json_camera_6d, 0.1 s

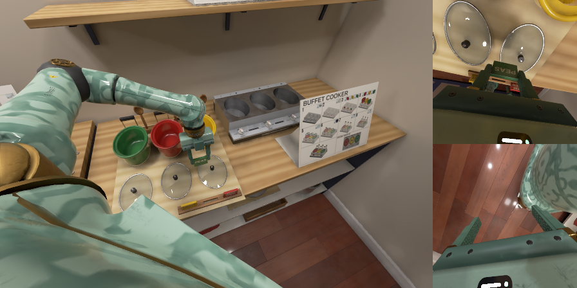R 303 734 565, -13 79 60, -87 -38 32, 110. L -63 56 597, 6 78 62, 95 -24 21, 55. Base. Head 30 50. Camera 1462, 0 -64 -77
{"right": {"position": [0.303, 0.734, 0.565], "rotation": [-0.476, 0.481, -0.736, -0.870, -0.378, 0.316], "gripper": 0.110}, "left": {"position": [-0.063, 0.056, 0.597], "rotation": [-0.313, -0.575, 0.756, 0.948, -0.241, 0.209], "gripper": 0.055}, "base": [0.000, 0.000, 0.000], "head": [0.525, 0.873]}

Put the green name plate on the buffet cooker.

{"right": {"position": [0.303, 0.734, 0.565], "rotation": [-0.476, 0.481, -0.736, -0.870, -0.378, 0.316], "gripper": 0.110}, "left": {"position": [-0.077, 0.011, 0.612], "rotation": [-0.321, -0.573, 0.754, 0.945, -0.247, 0.215], "gripper": 0.045}, "base": [0.000, 0.000, 0.000], "head": [0.524, 0.873]}
